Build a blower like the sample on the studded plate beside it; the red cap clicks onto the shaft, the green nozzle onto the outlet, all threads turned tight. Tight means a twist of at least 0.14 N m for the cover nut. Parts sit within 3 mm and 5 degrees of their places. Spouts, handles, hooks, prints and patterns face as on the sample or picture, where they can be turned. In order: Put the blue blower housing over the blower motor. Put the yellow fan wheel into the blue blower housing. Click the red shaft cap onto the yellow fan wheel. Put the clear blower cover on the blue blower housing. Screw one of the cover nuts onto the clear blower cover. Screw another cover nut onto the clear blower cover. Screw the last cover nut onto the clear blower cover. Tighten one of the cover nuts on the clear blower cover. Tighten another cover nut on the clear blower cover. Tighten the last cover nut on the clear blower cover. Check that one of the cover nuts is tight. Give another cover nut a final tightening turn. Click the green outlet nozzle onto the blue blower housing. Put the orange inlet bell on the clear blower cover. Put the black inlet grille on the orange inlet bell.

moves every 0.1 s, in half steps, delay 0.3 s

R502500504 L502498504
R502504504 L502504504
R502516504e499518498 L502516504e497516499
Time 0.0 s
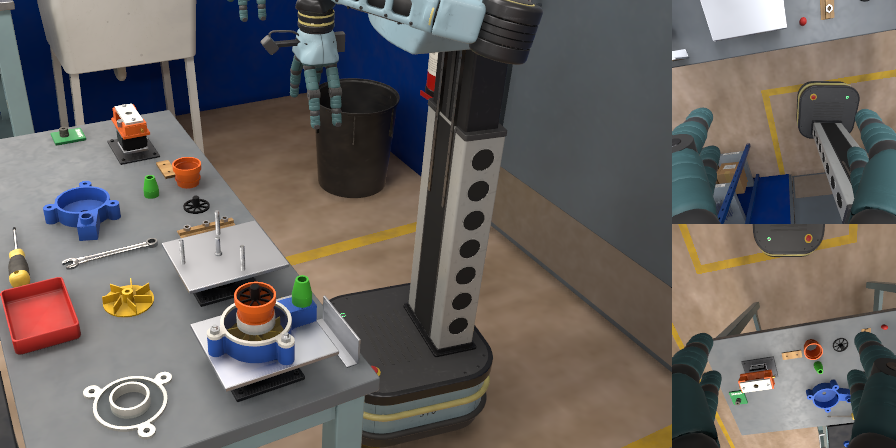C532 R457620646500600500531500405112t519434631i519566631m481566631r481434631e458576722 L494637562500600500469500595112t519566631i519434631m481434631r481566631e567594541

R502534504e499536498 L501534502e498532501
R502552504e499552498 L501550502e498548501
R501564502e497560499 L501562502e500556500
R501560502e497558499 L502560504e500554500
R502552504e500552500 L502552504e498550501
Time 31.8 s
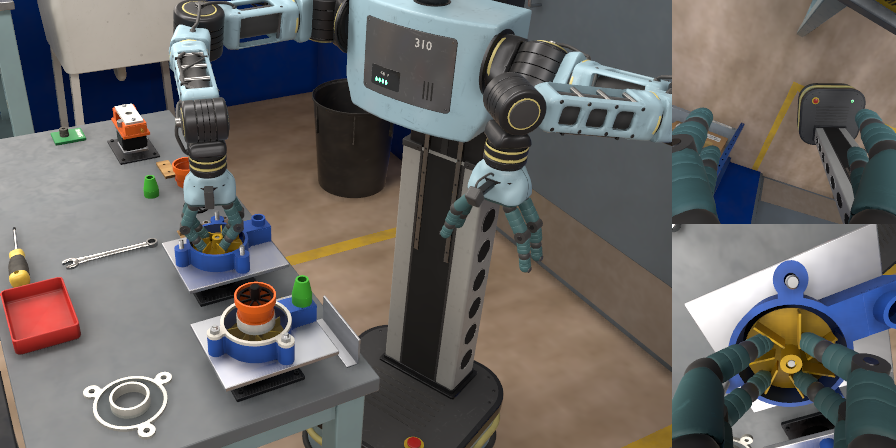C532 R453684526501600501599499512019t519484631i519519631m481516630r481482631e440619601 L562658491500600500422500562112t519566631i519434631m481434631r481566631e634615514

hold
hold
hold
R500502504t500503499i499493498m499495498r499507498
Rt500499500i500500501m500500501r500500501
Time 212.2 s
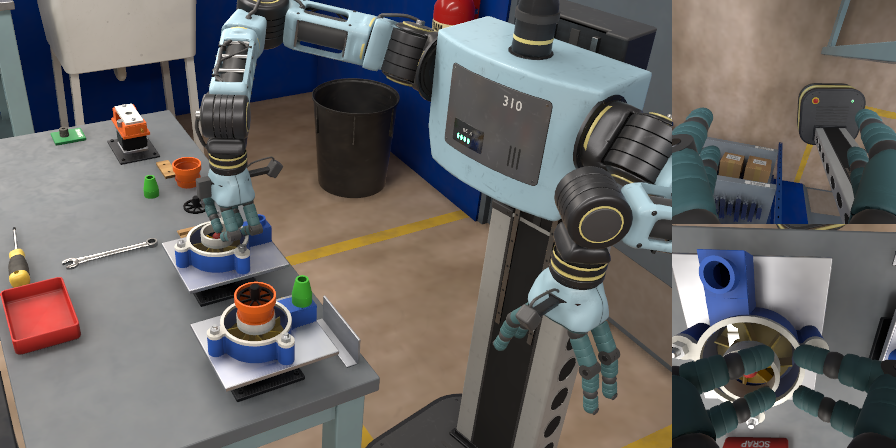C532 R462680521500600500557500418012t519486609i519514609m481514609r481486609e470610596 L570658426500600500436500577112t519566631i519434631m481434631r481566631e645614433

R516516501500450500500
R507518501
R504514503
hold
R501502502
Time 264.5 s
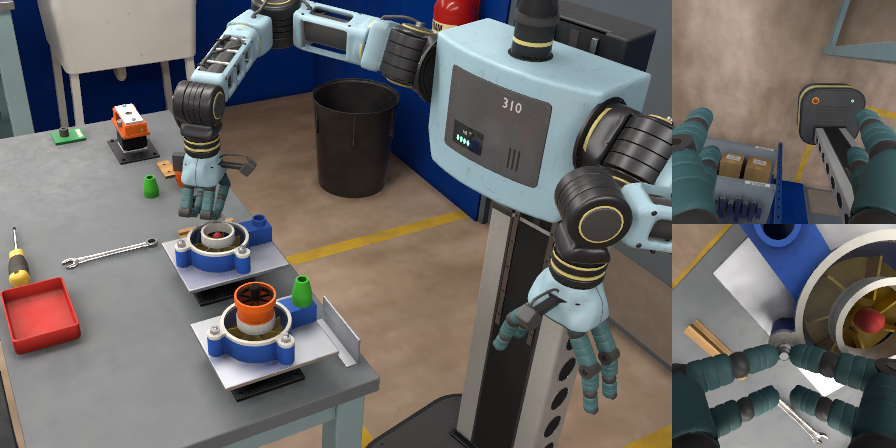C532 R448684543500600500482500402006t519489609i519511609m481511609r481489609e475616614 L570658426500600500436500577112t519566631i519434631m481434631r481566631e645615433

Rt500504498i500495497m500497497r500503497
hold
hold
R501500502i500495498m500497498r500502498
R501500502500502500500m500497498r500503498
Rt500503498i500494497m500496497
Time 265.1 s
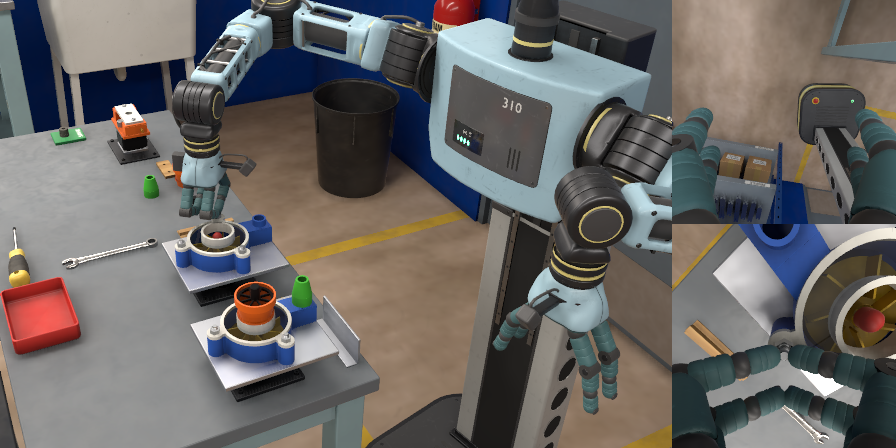C532 R448684543500600500481500402004t519491608i519510608m481507608r481494608e475616614 L570658426500600500436500577112t519566631i519434631m481434631r481566631e645615433

Rt500504497r500504497
Ri500493496m500495497r500505497
hold
Rt500505497i500492495m500494496r500506496
R501500502500502500500
Rt500506496i500491494m500493495r500507495
hold
R502500504500502500500t500507495i500490493m500492494r500508494
R502500504500504500500
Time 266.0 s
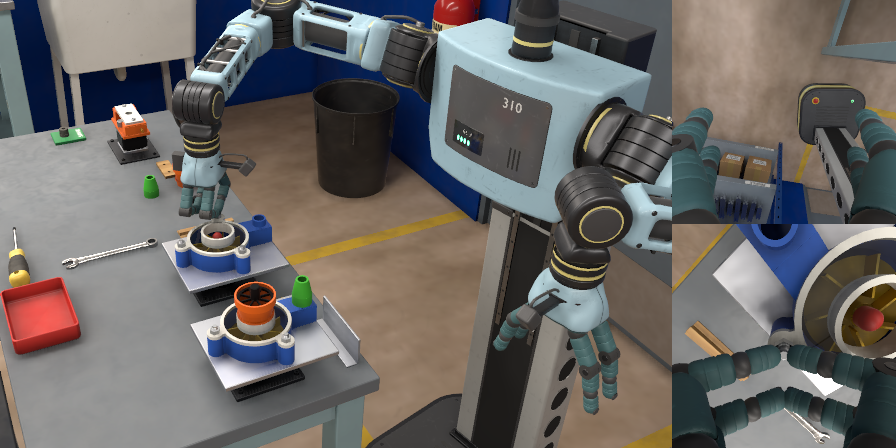C532 R448684543500600500480500402003t519490609i519510608m481506608r481495607e475616614 L570658426500600500436500577112t519566631i519434631m481434631r481566631e645615433

R502500504500506500500t500508495i500488492m500491493r500509493
R502500504500508500500
R502502504500508500500t500509494i500487490m500490492r500510492
R502502504500510500500
R502502504501512502500t500509493i500486489m500489491r500511491
R502502504501512502500
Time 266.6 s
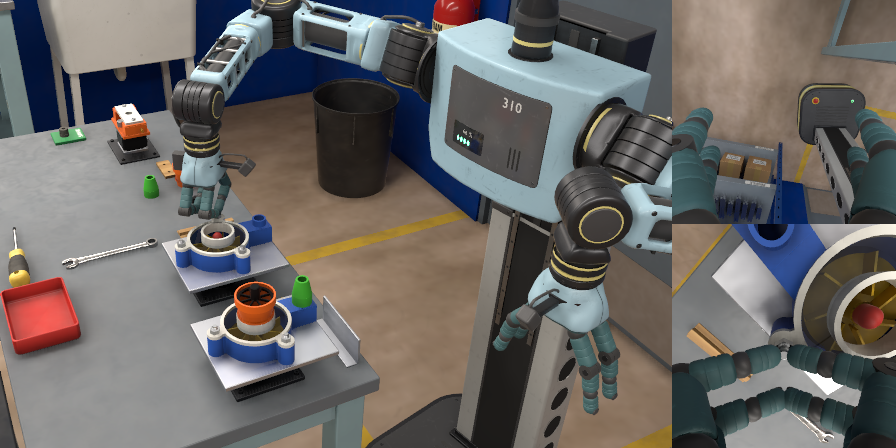C532 R448684543500600500477500403003t519491609i519510609m481506607r481495607e475616614 L570658426500600500436500577112t519566631i519434631m481434631r481566631e645615433

R502502504500512500500t500510492i500485488m500488490r500512490
hold
Rt500511491i500484486m500487489r500512489
hold
Ri500483485m500487488r500513488
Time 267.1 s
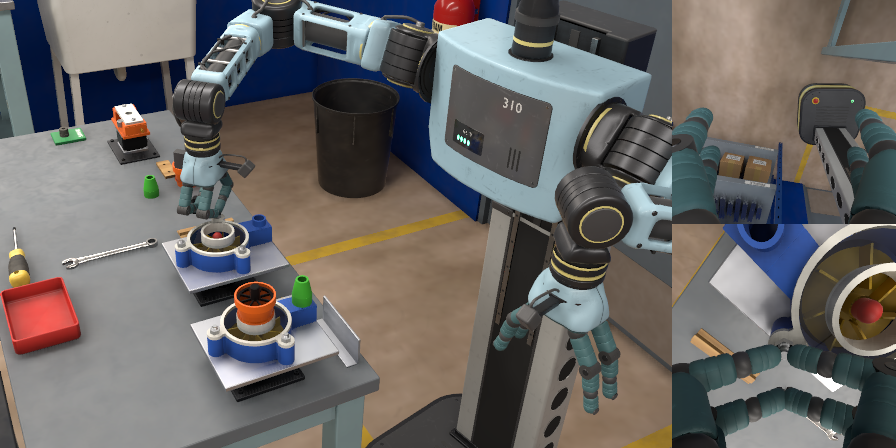C532 R448684544500600500470500405003t519491609i519510609m481505607r481495607e475616614 L570658426500600500436500577112t519566631i519434631m481434631r481566631e645615433

hold
Rt500512490i500482484m500486487r500514487
R502502504501506502500
R502502504501516502500t500513489i500481483m500485486r500515486
R503502505501524502500
R503502505498528501500i500480482m500484485r500516485
R503502507500532500500
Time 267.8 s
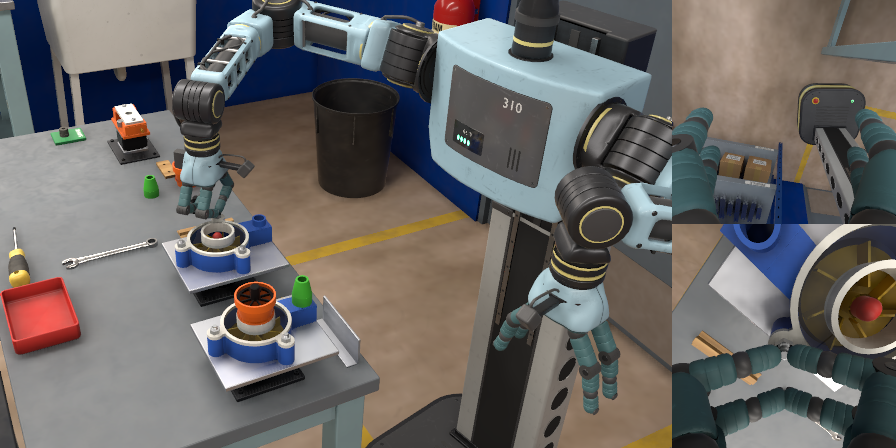C532 R448684544500600500468500405003t519491609i519510609m481505607r481495607e475616614 L570658426500600500436500577112t519566631i519434631m481434631r481566631e645615433

R503502507500532500500t500514487i500479480m500483483r500516483
R503502505500528500500
Re500494500
Ri500478479m500482482r500517482
Rt500515486i500478478m500482481
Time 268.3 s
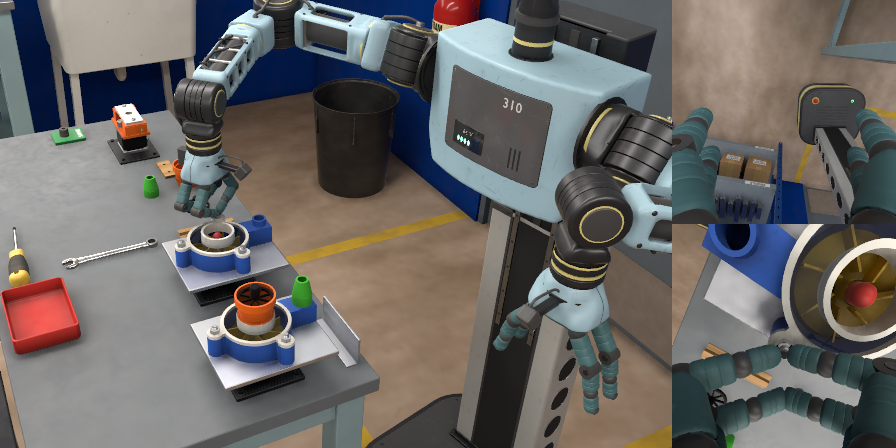C532 R448684545500600500451500413003t519491609i519510609m481505607r481496607e476617615 L570658426500600500436500577112t519566631i519434631m481434631r481566631e645615433

Ri500478477r500518481
hold
Rt500513489i500481483m500485485r500515485
Rt500505497i500493495m500494496r500506496
Rt500499500i500501500m500501500r500499500
R501502502t500496500i500503500m500503500r500497500
Rt500494500i500506500m500505499r500495499
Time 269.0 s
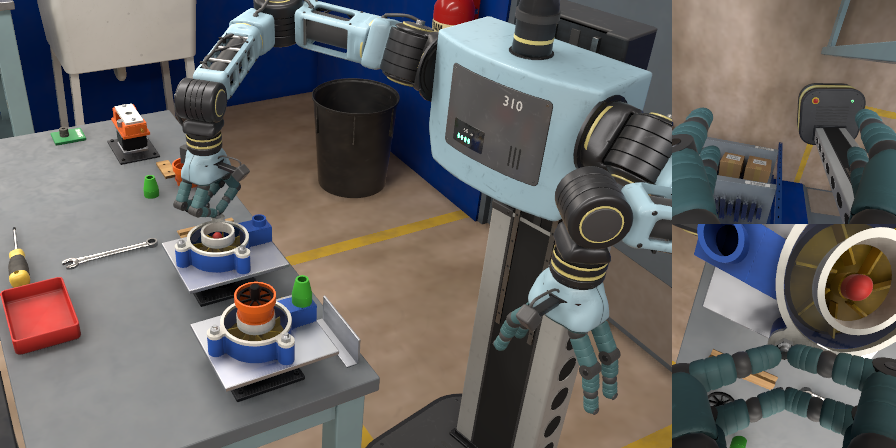C532 R448684545500600500445500417003t519491609i519510609m481505607r481496607e476616616 L570658426500600500436500577112t519566631i519434631m481434631r481566631e645614433

hold
Rt500499500
Ri500500501m500504501r500496501
Ri500499500
Rr500497501
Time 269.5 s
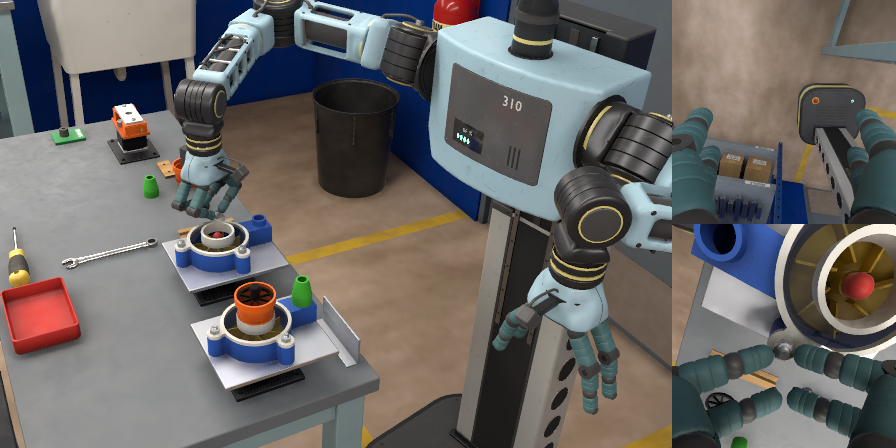C532 R448684545500600500444500417014t519485609i519515609m481510607r481490607e476616616 L569658426500600500436500577112t519566631i519434631m481434631r481566631e645614433

Rt500499500m500502501r500498501
Rr500498501
R503496501m500501501
R502488499
R497478493
R487476473
R475478452500498500500
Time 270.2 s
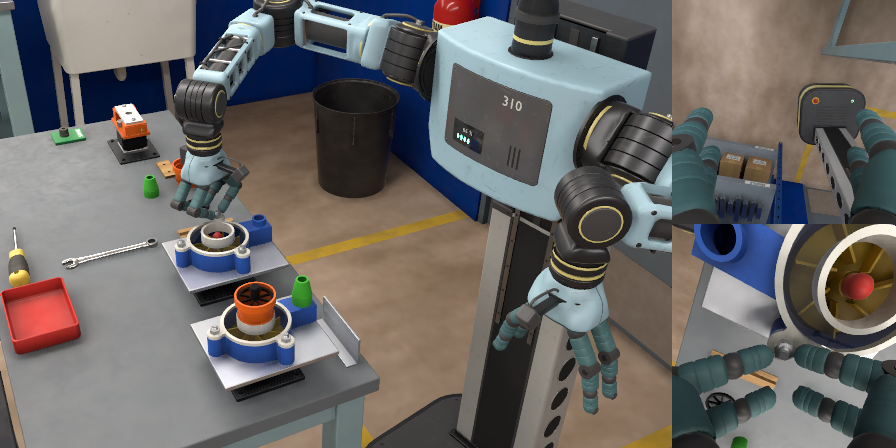C532 R448684545500600500444500417013t519485609i519515609m481514609r481486608e476616616 L569658426500600500436500577112t519566631i519434631m481434631r481566631e645614433

R463486427500492500500
R454490411500488500500
R454494407499486503500
R458498414499488503500e480490401
R471512438
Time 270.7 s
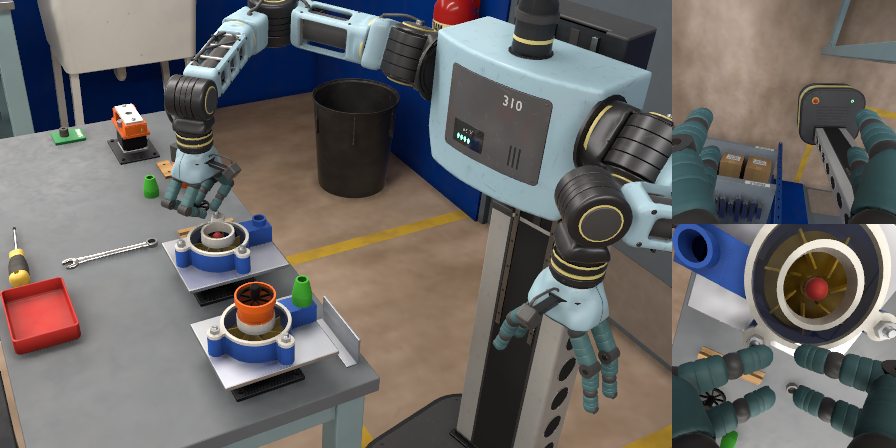C532 R445680538500600500445500416014t519485609i519515609m481514609r481486609e473614608 L570658426500600500436500577112t519566631i519434631m481434631r481566631e645614433

R484524466498494501500
R494526487
R499520498
hold
R501504502
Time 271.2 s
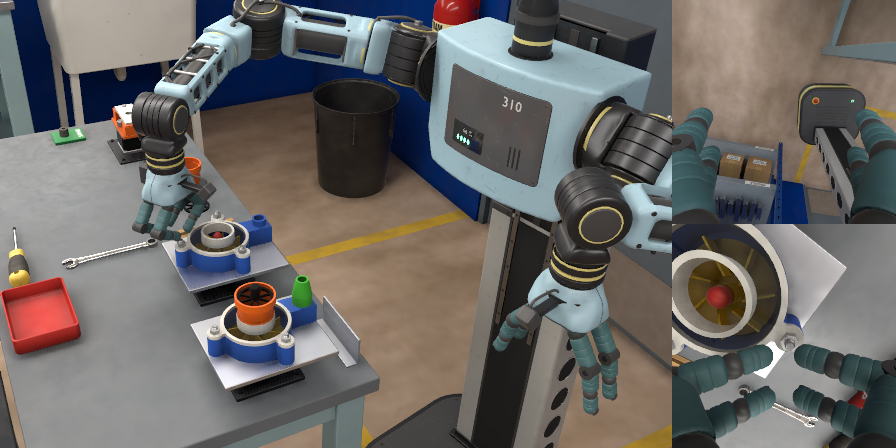C532 R437681522500600501452501412014t519485609i519515609m481514609r481486609e469613591 L570658426500600500436500577112t519566631i519434631m481434631r481566631e645615433

hold
hold
hold
R500498500500484500500
R498498496501466502500
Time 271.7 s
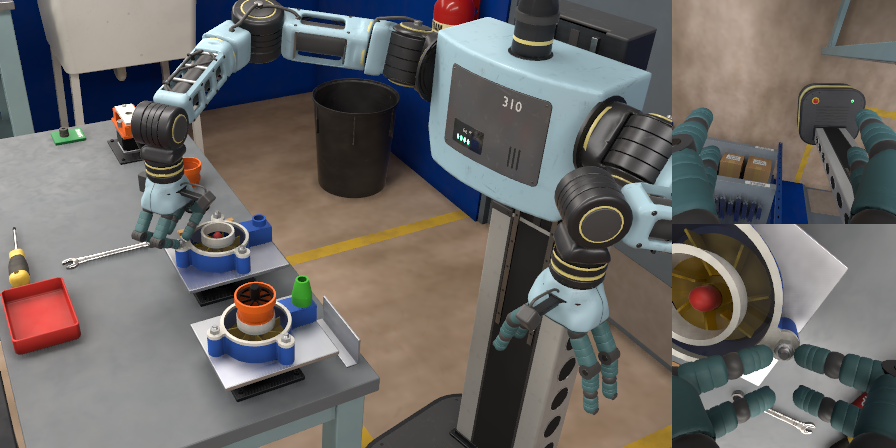C532 R436684522500600500453500412014t519485609i519515609m481514609r481486609e468614590 L570658426500600500436500577112t519566631i519434631m481434631r481566631e645615433

R499498494501452502500
R499500494500448500500
R500500496500462500500
hold
hold
hold
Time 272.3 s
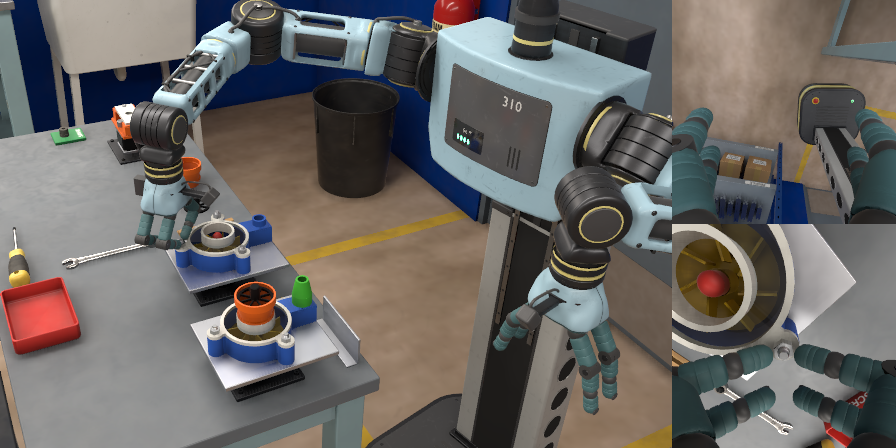C532 R436684521500600500474500403014t519485609i519515609m481514609r481486609e468614589 L570658426500600500436500577112t519566631i519434631m481434631r481566631e645615433

hold
Rt500505500i500495500m500495500r500505500
hold
Rt500505500i500495500m500495500
Rt500499500i500501500m500495500r500505500
Ri500501500m500495500r500505500
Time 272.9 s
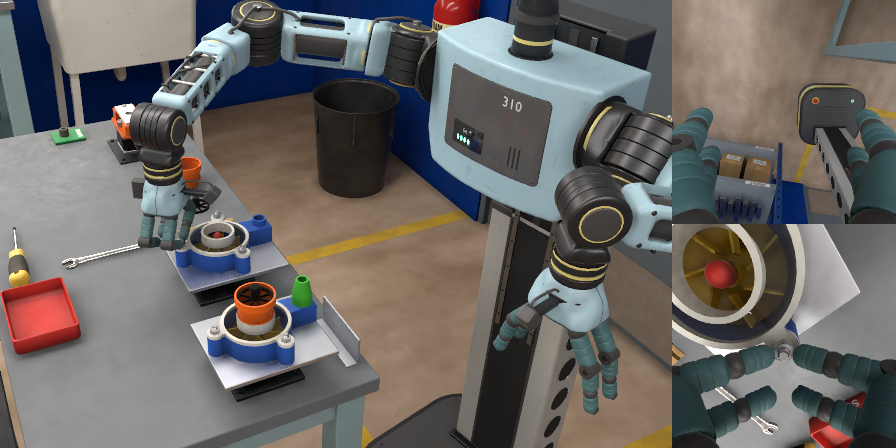C532 R436684520500600500483500402009t519488609i519513609m481512609r481488609e468615588 L570658426500600500436500577112t519566631i519434631m481434631r481566631e645615433

R501502502500502500500m500495500
Rt500503498i500495497m500497497r500503497
Rr500502497
Ri500496498
Ri500497499
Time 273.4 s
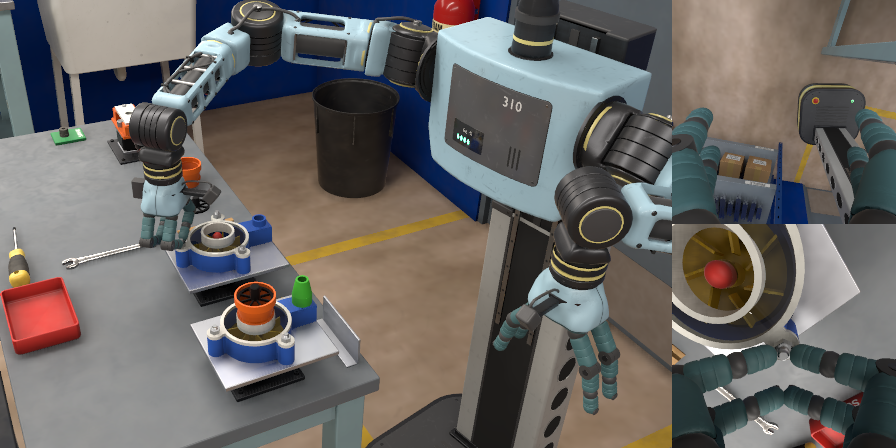C532 R436684520500600500482500402008t519488609i519512609m481506610r481493609e468615588 L570658426500600500436500577112t519566631i519434631m481434631r481566631e645615433

Rt500502499i500496498m500497498r500503498
Rt500503499m500496498
R502500504500502500500r500504498
Rt500504498i500495497m500495497r500504497
Ri500494496m500495496r500505497
Rt500504497i500493495m500494495r500506496
hold
R501500502498502501500t500505497i500492494m500493495r500507495
hold
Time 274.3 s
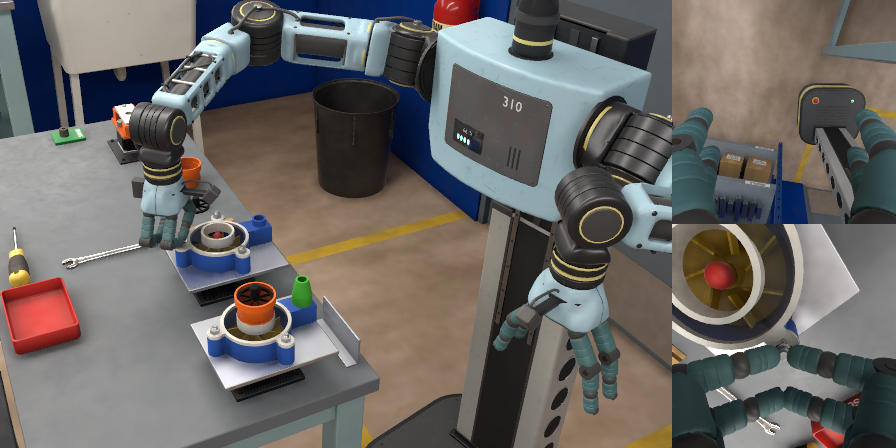C532 R436684520500600500481500402004t519490608i519510608m481505607r481494607e468615589 L570658426500600500436500577112t519566631i519434631m481434631r481566631e645615433

R501500502500504500500t500506496i500490493m500492494r500508494
R501500502500504500500
R502500504500506500500i500489492m500491493
R502500504500506500500t500507495r500509493
R502500504500508500500
R502500504500510500500t500508495i500488491m500490492r500510492
R502500504500512500500
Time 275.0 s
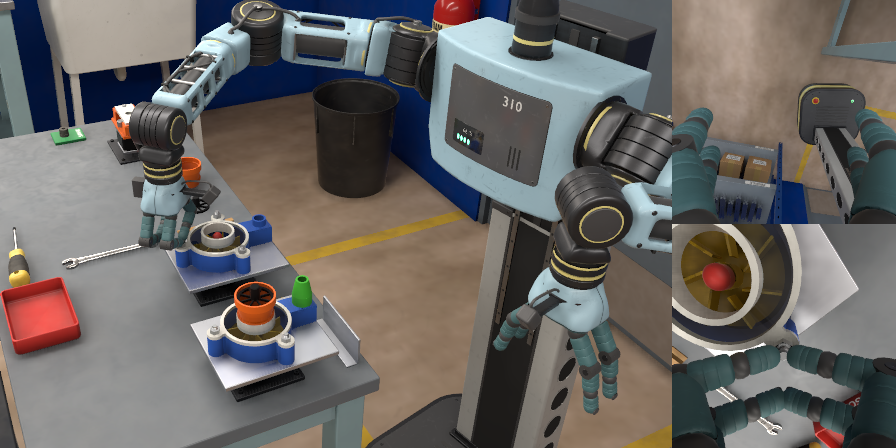C532 R436684520500600500478500402004t519490608i519510608m481505607r481494607e468615589 L570658426500600500436500577112t519566631i519434631m481434631r481566631e645615433

R502500504500512500500t500509494i500487490m500489491r500511491
R502500504500512500500i500486489m500488490
Rt500509493i500485488r500512490e501492497
Rt500510493m500487489
Rt500510492i500484487m500487488r500513489
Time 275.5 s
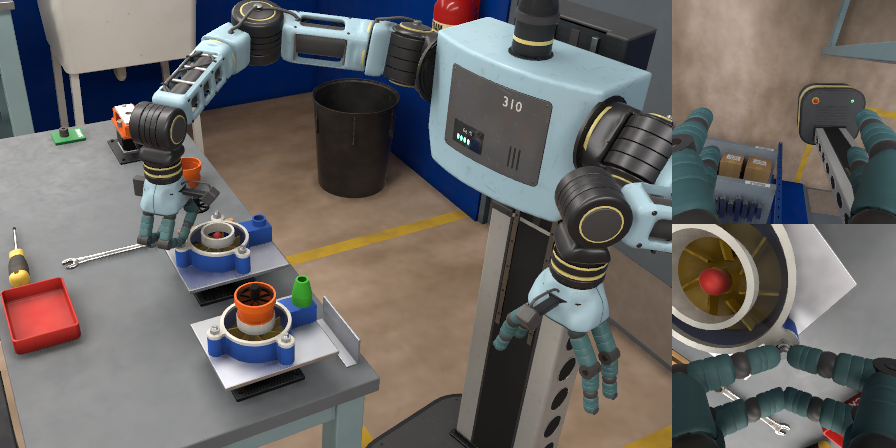C532 R436684521500600500472500404003t519490608i519510608m481505607r481495607e468615589 L570658426500600500436500577112t519566631i519434631m481434631r481566631e645615433

hold
Rt500511492i500483486m500486488r500514488
hold
R502500504501506502500t500512491i500482485m500485486r500515487
R502500504501516502500
R503502505500526500500t500512490i500481483m500484485r500515486
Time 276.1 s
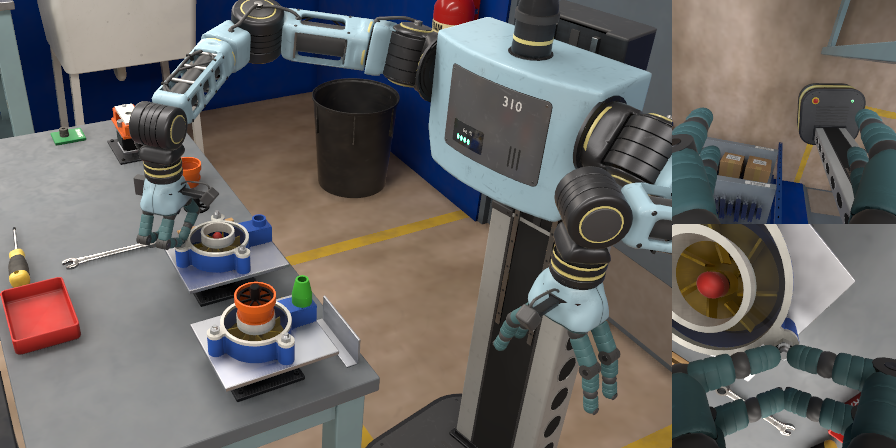C532 R436684521500600500469500405003t519490608i519510608m481505607r481495607e468614589 L570658426500600500436500577112t519566631i519434631m481434631r481566631e645615433

R503502507500532500500
R503502507500534500500t500513489i500481482m500483484r500516485
R505502506500534500500
R505502506500534500500t500514488i500480480m500483482r500517483
R505502506500536500500
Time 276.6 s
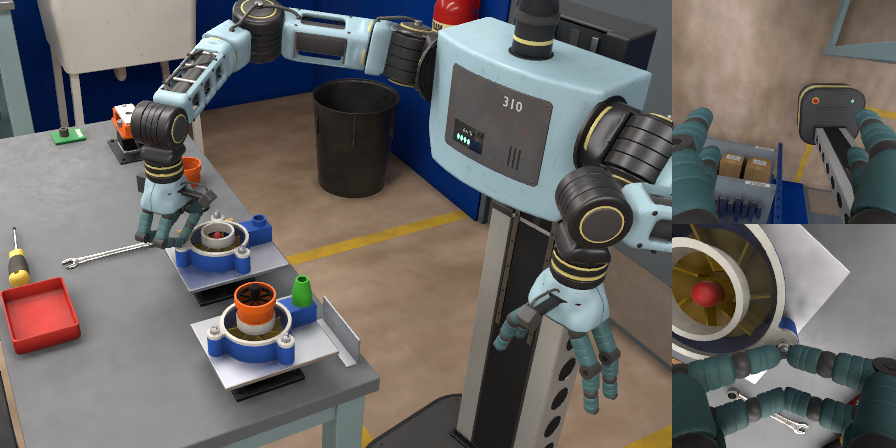C532 R436684522500600500455500411003t519490608i519510608m481505607r481495607e468614589 L570658426500600500436500577112t519566631i519434631m481434631r481566631e645615433

R505502506500536500500
R505502506501536502500t500515487i500479479m500482481r500518482
R504502505501530502500
Rt500515486i500478477m500481479r500519480
hold
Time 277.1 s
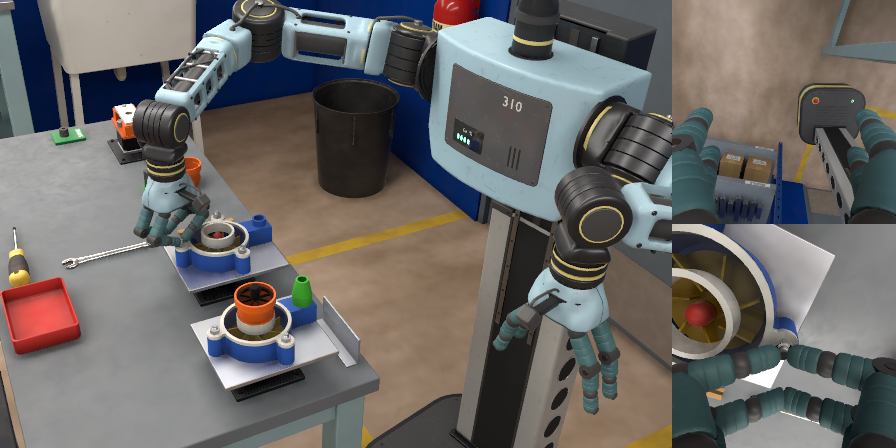C532 R437684523500600500435500424003t519490608i519510608m481504607r481495607e469614591 L570658426500600500436500577112t519566631i519434631m481434631r481566631e645615433

R501502502500504500500
Rt500516485i500477475m500480478r500519479
hold
Rt500513488i500481481m500483483r500516484
Rt500505497i500492495m500494495r500506495
Rt500499500i500501500m500501500r500499500
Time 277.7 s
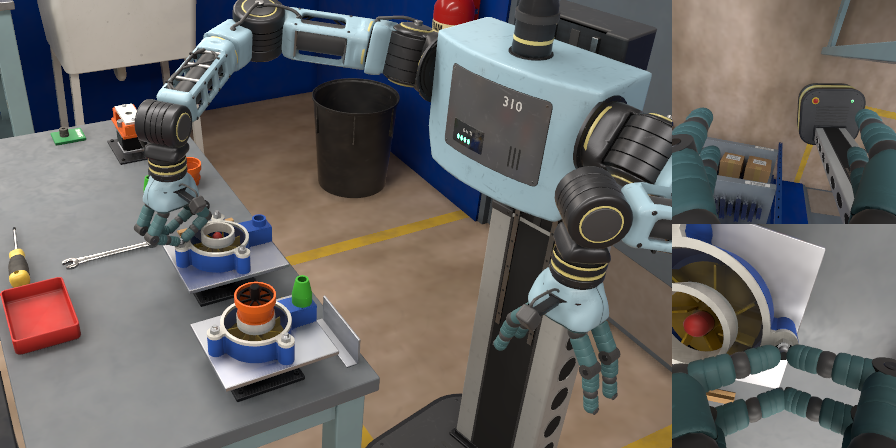C532 R437684523500600500427500431003t519490608i519510608m481504607r481495607e469614591 L570658426500600500436500577112t519566631i519434631m481434631r481566631e645615433

Rt500496500i500503500m500503500r500497500
Rt500494500i500506500m500505500r500495500
Rt500493501i500508501m500508501r500492501
Rt500496501i500505501m500508501r500493501
Rt500499500i500502500r500495501
Rt500501500r500497501
hold
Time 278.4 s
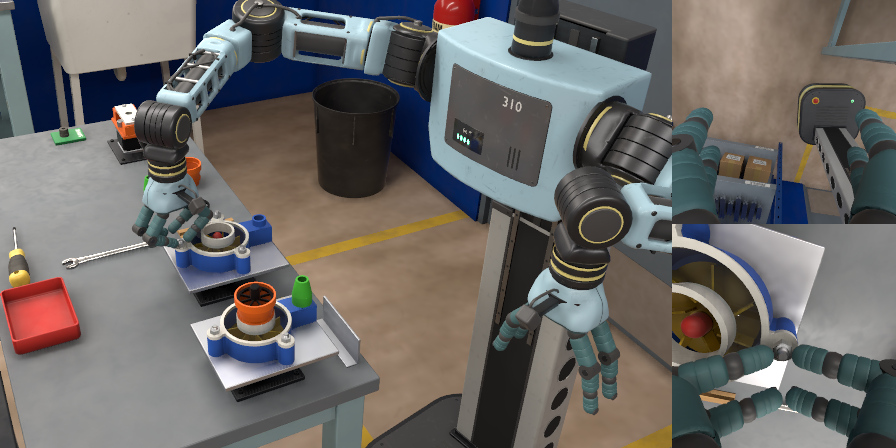C532 R437684523500600500427500432014t519485608i519515609m481510608r481490608e469614591 L569658426500600500436500577112t519566631i519434631m481434631r481566631e645615433

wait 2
R503496501
R504488503
R502476504
R501460502
R501448502e504480503
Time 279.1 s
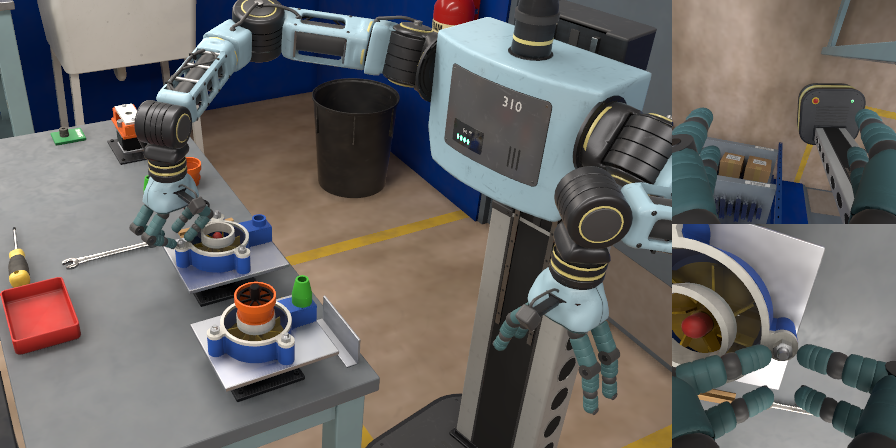C532 R437684523499600500427500432016t519484609i519516609m481516609r481484609e469614591 L570658426500600500436500577112t519566631i519434631m481434631r481566631e645615433

R503446501e503474496
R503452501e503478496
R501466502
R501478502
hold
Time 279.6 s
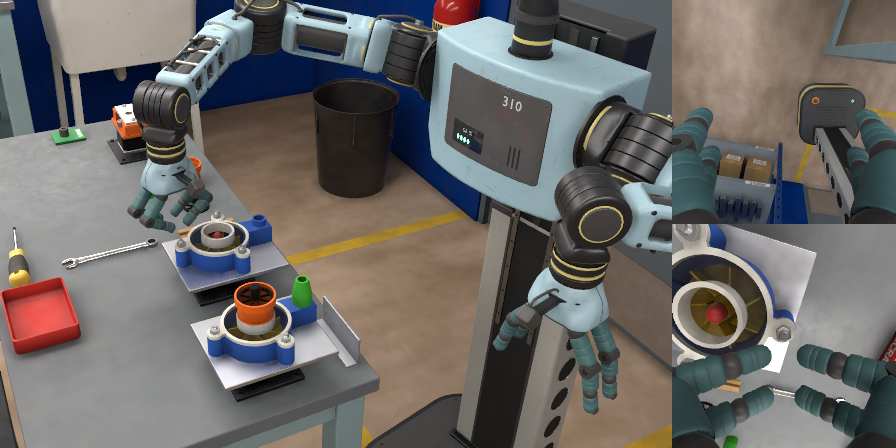C532 R437675523499600500427500432016t519484609i519516609m481516609r481484609e469611592 L570658426500600500436500577112t519566631i519434631m481434631r481566631e645615433

hold
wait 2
Rt500498503i500501503m500502503r500498503
Rt500488514i500511514m500512514r500488514
Rt500472521i500530522m500530522r500470522
Rt500461518i500542519m500542518r500458518
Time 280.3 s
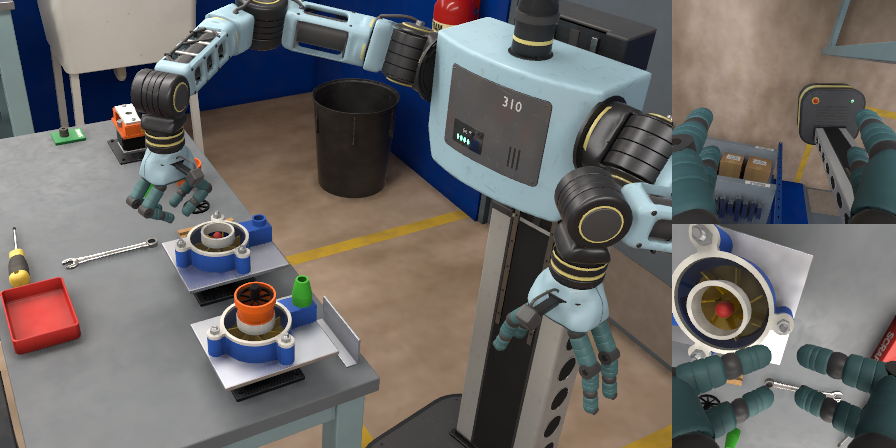C532 R437672523500600500427500432016t519484609i519517609m481516609r481484609e469609592 L570658426500600500436500577112t519566631i519434631m481434631r481566631e645615433

Rt500464508i500537509m500537509r500463509
Rt500478501i500524501m500525501r500476501
Rt500490499
hold
Rm500501500r500498500
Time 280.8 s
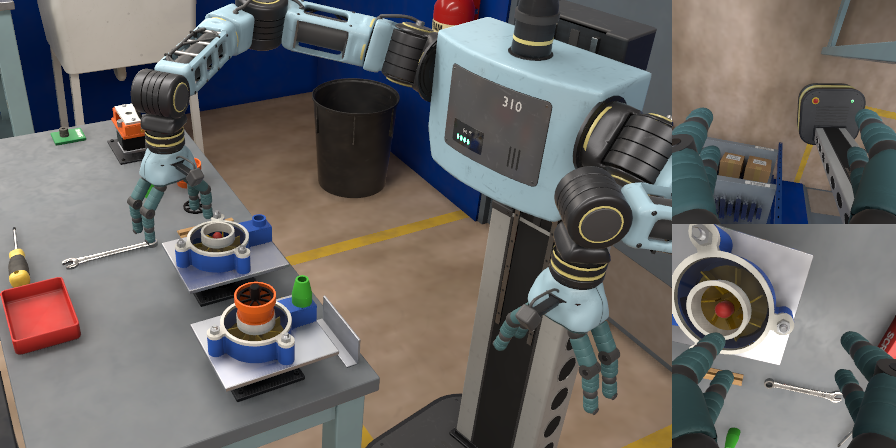C532 R437672523500600500427500432103t518440632i519559632m481559632r481441632e469609592 L570658426500600500436500577112t519566631i519434631m481434631r481566631e645615433

R500498509t500512500i500487500m500487500r500512500
R496494520i500487500m500487500
R487492539t500511500i500488500m500489500r500511500
R479492563t500510500i500489500m500489500r500510500
R467494590t500511500i500488500m500489500r500511500
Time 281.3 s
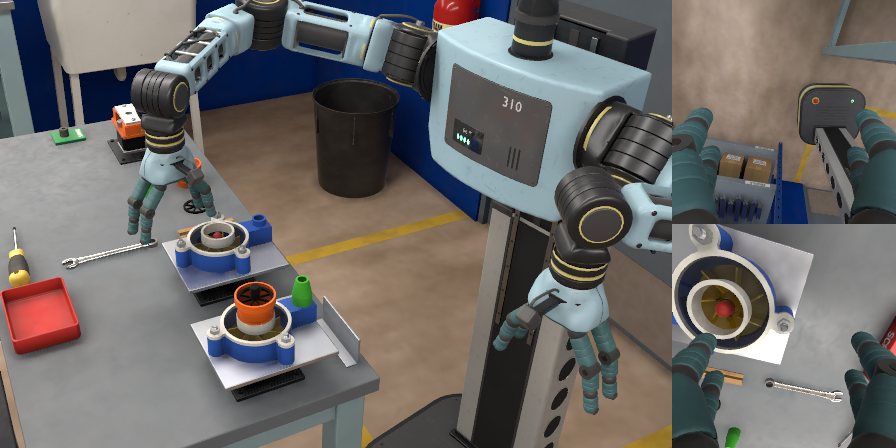C532 R437672523499600500427500432103t518441632i519559631m481560632r481440632e469609592 L570658426500600500436500577112t519566631i519434631m481434631r481566631e645615433

R458496614t500511500i500489500m500489500r500511500
R450498634t500510500i500489500m500489500r500510500
R449498645t500511500i500489500m500489500r500511500
R447498651t500511500i500488500m500489500r500511500e530518574
R445498652t500510500i500490500m500489500r500511500e530514563
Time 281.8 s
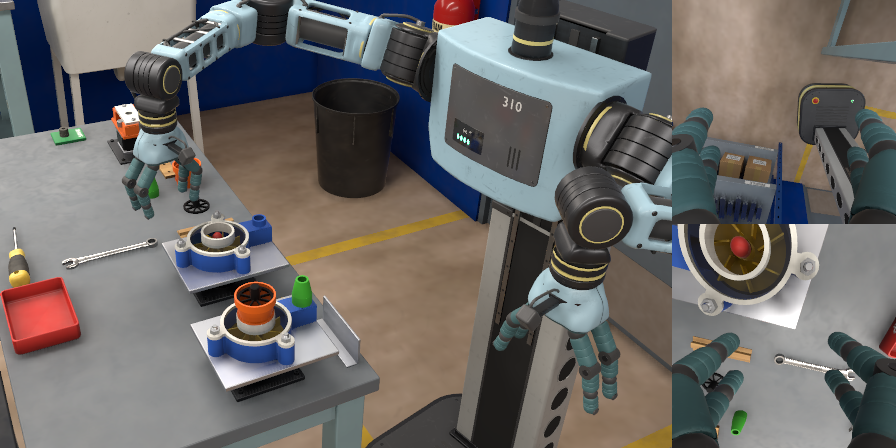C532 R431670540499600500427499432069t519458632i519542631m481544631r481456632e471611603 L570658426500600500436500577112t519566631i519434631m481434631r481566631e645615433

R446500653t500505500i500495500m500495500r500505500e531514556
R446500653t500503500i500496500m500495500r500505500
R445504652t500508498i500490498m500490498r500510498
R445512652t500501499i500498499m500497499r500503499
R451532636t500499500i500501500
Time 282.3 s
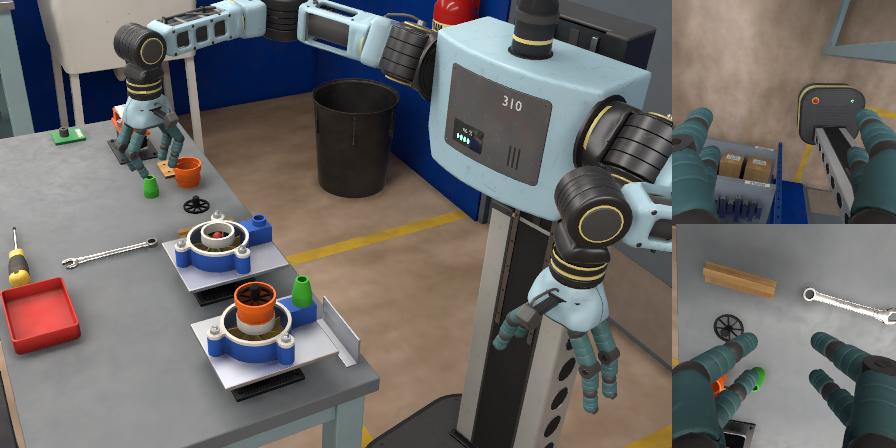C532 R419670571500600499427499432042t519471632i519530631m481530632r481469632e478615619 L569658426500600500436500577112t519566631i519434631m481434631r481566631e645615433

R460556609
R475572574
R486574542
R495560518501500502500
R501540506
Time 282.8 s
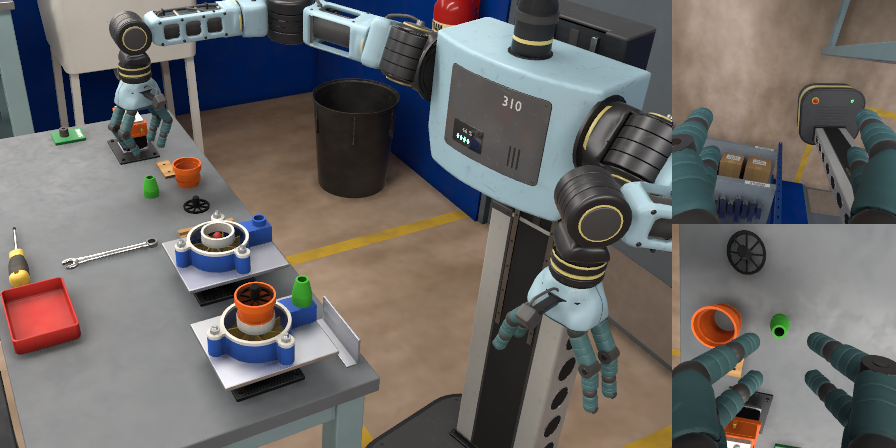C532 R409677599500600499427500432038t519473631i519527631m481527631r481473631e481618624 L569658426500600500436500577112t519566631i519434631m481434631r481566631e645615433

R503520501
R502508499
hold
hold
hold
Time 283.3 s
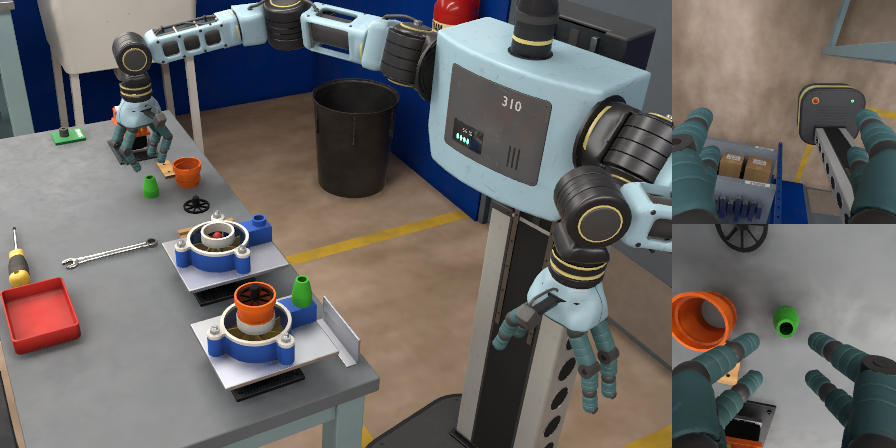C532 R407687603500600500427500432039t519473631i519527631m481527631r481473631e480620623 L569658426500600500436500577112t519566631i519434631m481434631r481566631e645615433

hold
hold
hold
R504496498
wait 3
R500508500
R498522501
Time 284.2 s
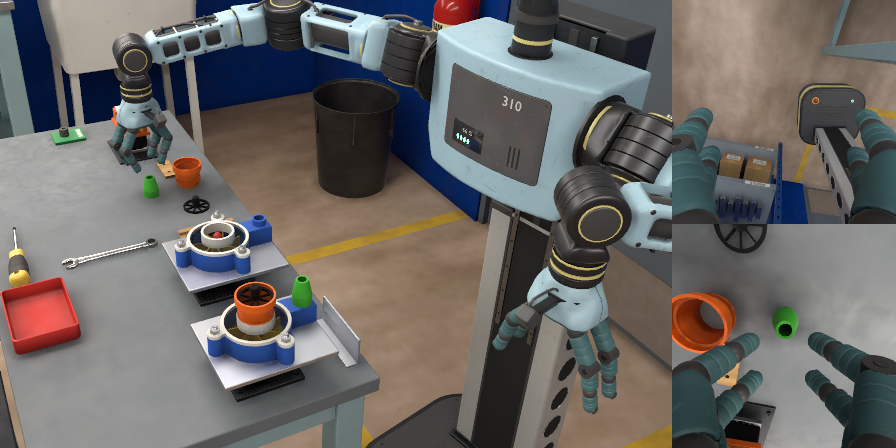C532 R407687602500600500427500432039t519473631i519527631m481527631r481473631e480620623 L569658426500600500436500577112t519566631i519434631m481434631r481566631e645615433

R498538501
R500550500500500500500
R501552502
R503546501e489502485
R503532501
R502518499
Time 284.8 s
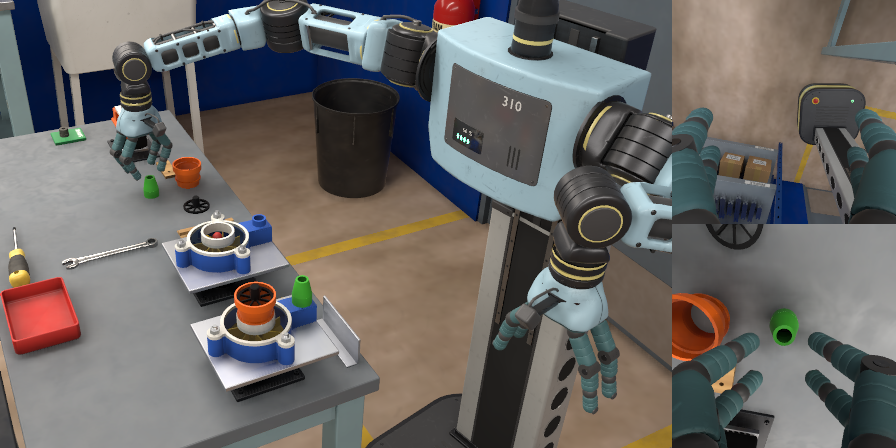C532 R407693602500600500427500432039t519473631i519527631m481527631r481473631e479621622 L569658426500600500436500577112t519566631i519434631m481434631r481566631e645615433

hold
R503502501
hold
hold
hold
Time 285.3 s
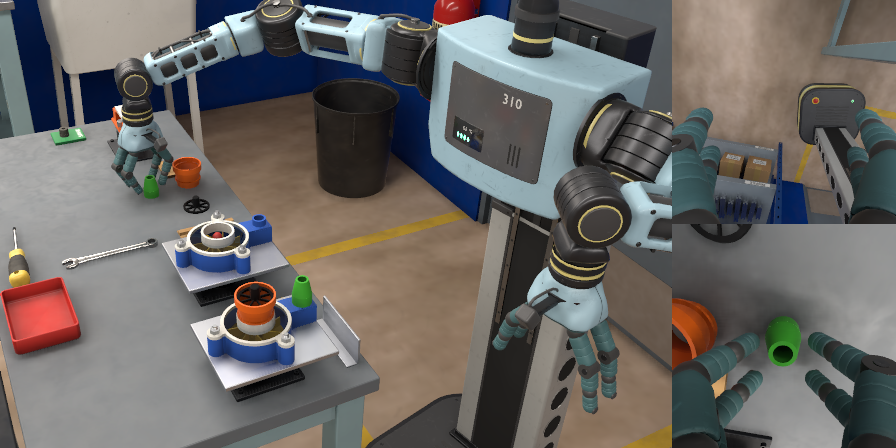C532 R407700602500600500427500432039t519473631i519527631m481527631r481473631e478622620 L569658426500600500436500577112t519566631i519434631m481434631r481566631e645614433

Rt500505500i500495500m500496501r500504501
hold
Rt500505500i500495500m500496500r500505500
Rt500505500i500495500m500495500r500506500
Rt500505500i500495500m500494500r500506500
Rt500505500i500495500r500505500
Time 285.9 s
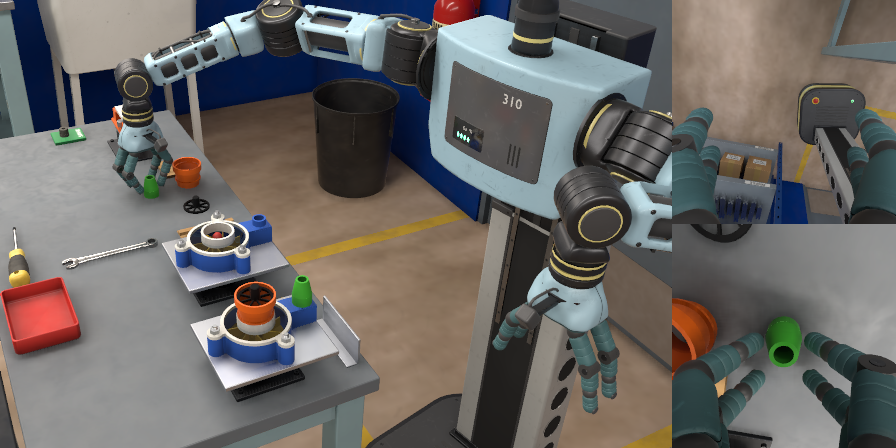C532 R407700602500600500427500432031t519477631i519524631m481524631r481476631e478622620 L569658426500600500436500577112t519566631i519434631m481434631r481566631e645614433

Rt500500499i500500499m500495500r500505500
Rm500495500r500506500
Rt500499500m500495500r500505500
Rm500495500r500505500
Ri500501500m500495500r500506500
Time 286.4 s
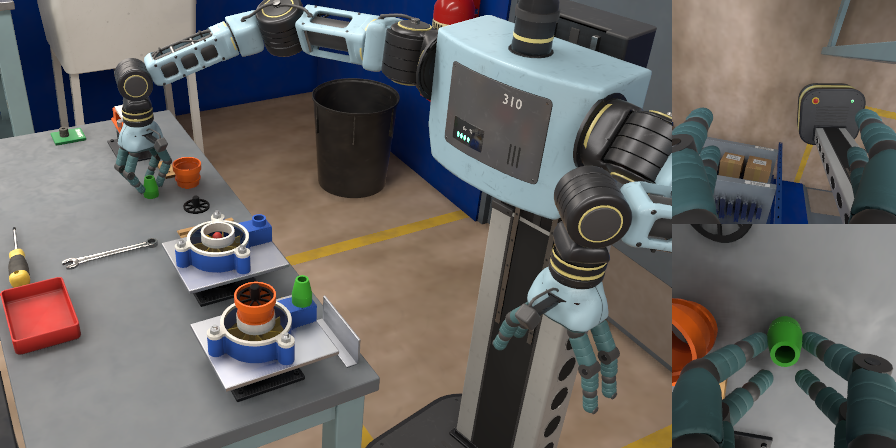C532 R407700602500600500427500432026t519480631i519522631m481517631r481483631e478622620 L569658426500600500436500577112t519566631i519434631m481434631r481566631e645614433

Rm500495500
Rm500495500r500506500
Rm500495500r500506500
Rt500502499i500499500m500498499r500502499
Rt500508498i500491498m500492496r500508496
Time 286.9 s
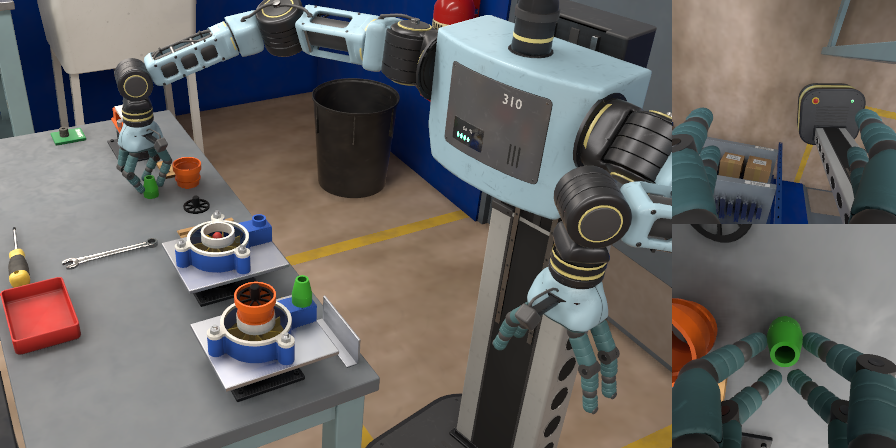C532 R407700602500600500427500432028t519479632i519523631m481510631r481491631e478622620 L569658426500600500436500577112t519566631i519434631m481434631r481566631e645614433

Rt500506500i500496501m500496500r500502500
Rt500502499i500497499m500496498r500505498
Rt500506498i500489497m500489495r500512495
Rt500511495i500481493m500482490r500519490
Ri500480493m500481490r500519489
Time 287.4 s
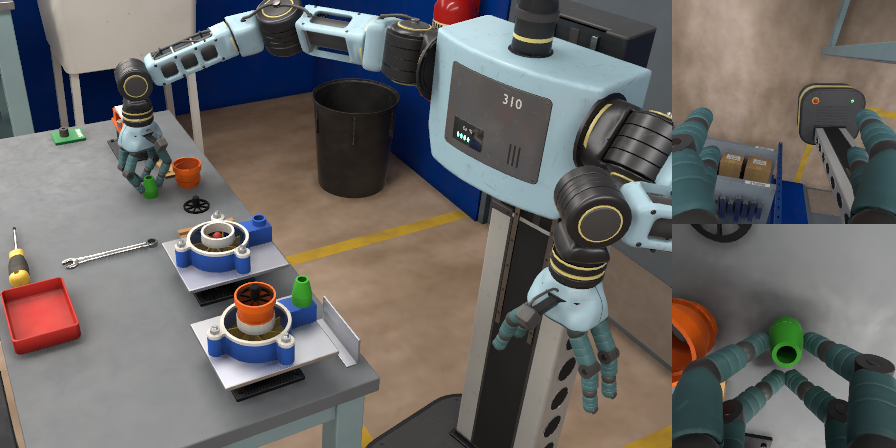C532 R407700602500600500427500432025t519482631i519522631m481507631r481494631e478622620 L569658426500600500436500577112t519566631i519434631m481434631r481566631e645614433

Rt500512496m500481490r500520489
Ri500480493
hold
hold
R503484501t500519491i500470485m500471480r500529480
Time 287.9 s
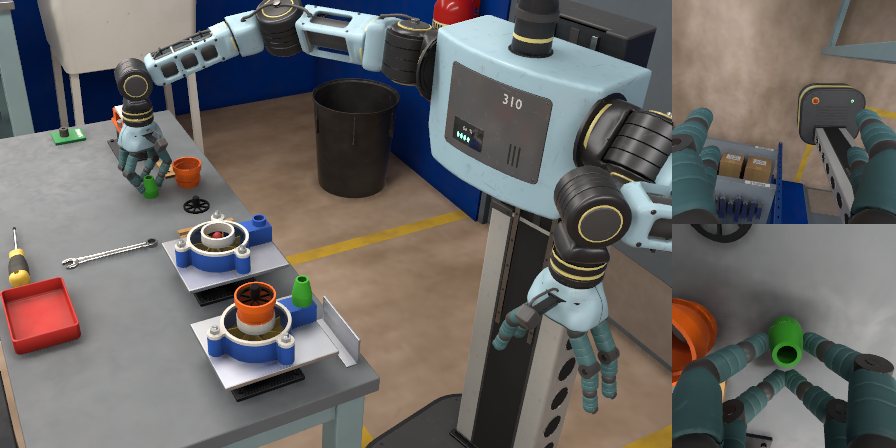C532 R407700602500600500427500432022t519483630i519521631m481506631r481495631e478622620 L569658426500600500436500577112t519566631i519434631m481434631r481566631e645614433

R503466501t500528485i500458474m500461468r500539467
R502440499t500528484i500458472m500460466r500539465
R504416498t500527485
R506388495i500457472
R516370486
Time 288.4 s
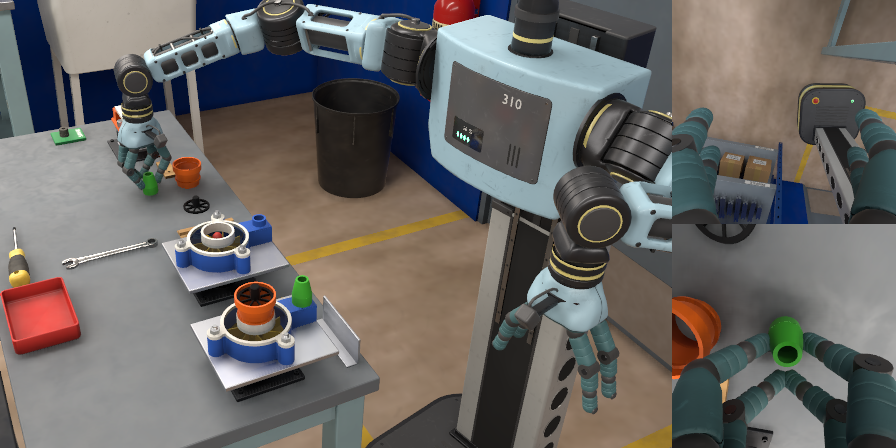C532 R407697602500600500427500432021t519484630i519520631m481505630r481496631e479621621 L569658426500600500436500577112t519566631i519434631m481434631r481566631e645614433

R544376462
R572398433
R597434410
R610464396
R618486390
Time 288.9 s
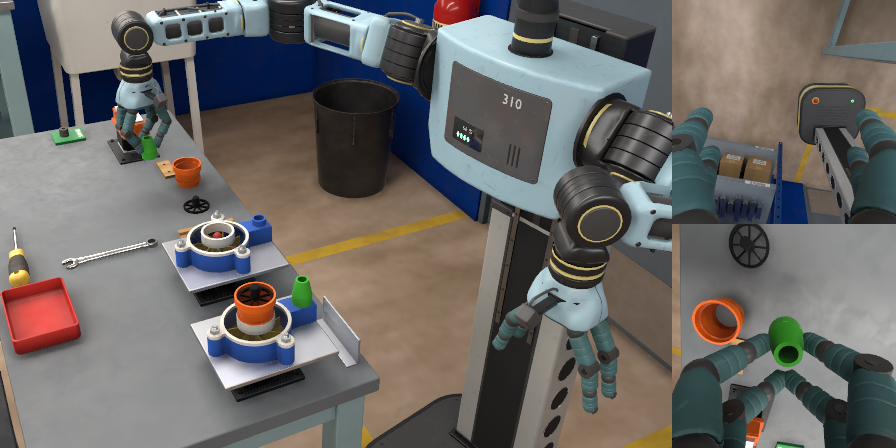C532 R411674598500600500427499432020t519484629i519520631m481505630r481496631e482618625 L569658426500600500436500577112t519566631i519434631m481434631r481566631e645614433

R623496385
R625500384
R623500385
R624500387
R622500388
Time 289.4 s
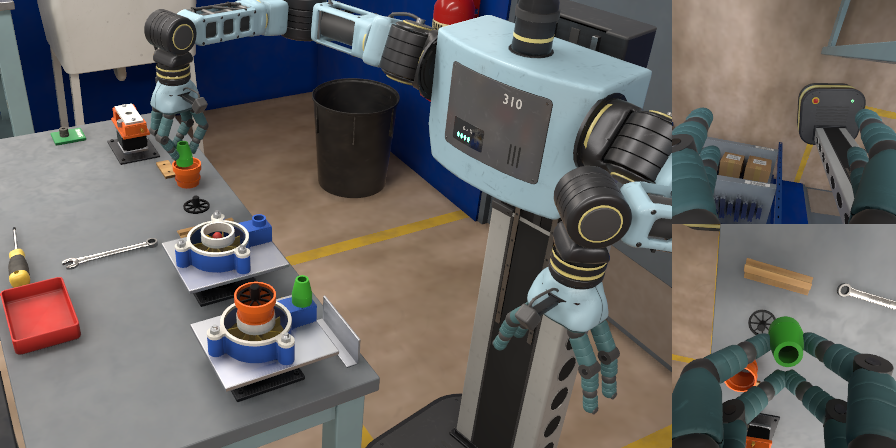C532 R433667576499600501427499432020t519484629i519520631m481505630r481496631e487619631 L569658426500600500436500577112t519566631i519434631m481434631r481566631e645614433

R616504395
R604508405e466470450 Le501500502
R583512423
R564516444
R540520468t500526487i500457471
